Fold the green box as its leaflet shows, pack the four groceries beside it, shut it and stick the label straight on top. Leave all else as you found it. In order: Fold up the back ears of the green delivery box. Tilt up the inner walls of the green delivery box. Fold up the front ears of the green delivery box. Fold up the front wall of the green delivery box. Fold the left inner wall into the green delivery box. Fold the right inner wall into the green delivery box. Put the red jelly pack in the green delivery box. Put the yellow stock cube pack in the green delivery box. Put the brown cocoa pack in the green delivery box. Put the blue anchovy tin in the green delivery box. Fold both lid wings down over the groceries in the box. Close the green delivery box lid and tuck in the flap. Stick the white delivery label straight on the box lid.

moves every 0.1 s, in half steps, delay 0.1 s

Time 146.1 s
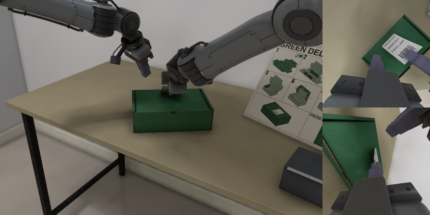C527 R509599478492560580494420560000e557518372 L488592492527588538564512425000e394518438

R503542478
R503532488
R501522494
R501512496
hold
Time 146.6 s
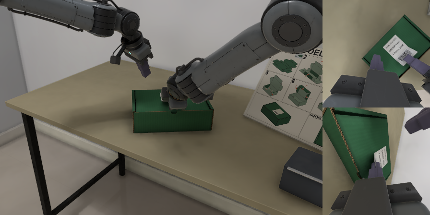C527 R510608474492560580494420559000e553520370 L488592492527588538564512425000e394518438

hold
hold
R500500498
hold
R501500496
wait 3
L526510504496502499500
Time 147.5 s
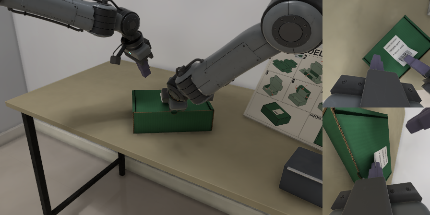C527 R510608474492560580494420559000e553521370 L488592492528588538564512425000e394518438

L554520508492504498500
R502498500 L575528511490506500500
L580534510488508499500
L571540510486508499500
L554546508486506499500
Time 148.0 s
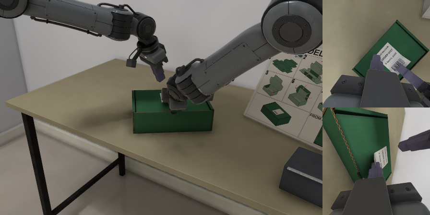C527 R510608474492560580494420560000e553520370 L503598495530591530561506421000e408524440

L530544505490504498500
L508540500492504498500
L498532500
L500524502
L500518502
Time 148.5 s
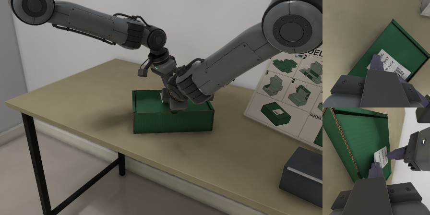C527 R510608474492560580494420560000e553520370 L510610496532593521558498418000e420527441

L500522502
hold
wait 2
R500498500500500500514
R500494500
R500490500
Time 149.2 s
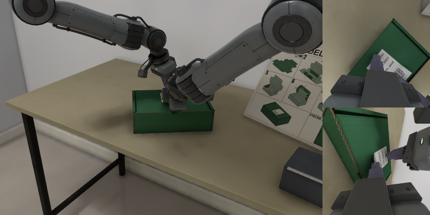C527 R510608474492560580494420560000e553520370 L510610496532593520558498418000e420527441

R500488500
hold
L500522502
R503498486
R505498481 L500520502
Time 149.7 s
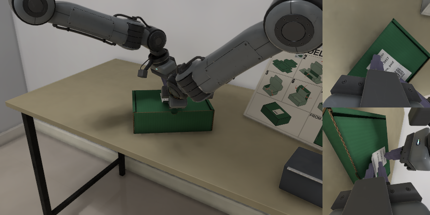C527 R510606474492560580494420560014e554520370 L510610496532593520558498418000e420527441

R505498470 L500510500
R504494464 L501496494
R507478452e530488466 L502486484
R515464446500500500540e543478459 L502480474
R544462461500500500540 L505490462
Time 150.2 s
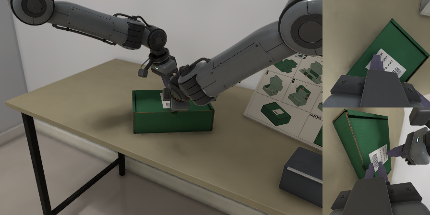C527 R511604465492560580494420560014e559519363 L510608494532593521558498418000e419527440

R571468477500500500540 L505504462
R590474494502500500540 L504516474
R592480501502500500540 L500524490
R594482503500500500540 L500524500
R592484503500500500540 L500520502
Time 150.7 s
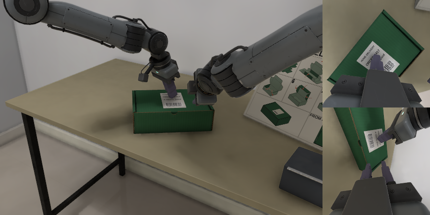C527 R530595459492559580494420559038e572509354 L511610487532592521558499418000e418527438

R583486503500500500527e536466494 L500522502
R565488503 L500520502
R536492502 L500510498
R511498498 L499496494
L502486484
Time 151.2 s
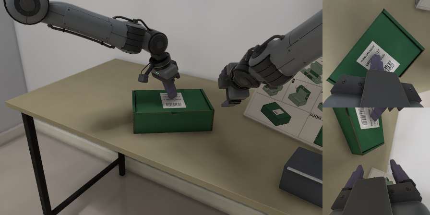C527 R549592460492560580494420559080e580502352 L511610487532593521558499419000e418527438

L504480472
L504490464
L503504460
L502516472
L500524490
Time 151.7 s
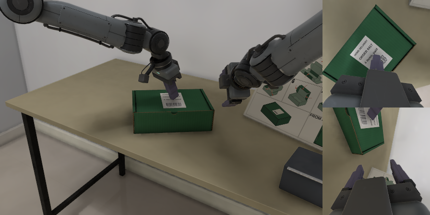C527 R549592460492560580494420559080e580501351 L512608479532592521558499418000e416526436

L500524500
L500520500
L500522500
hold
hold
L500504500502498500500
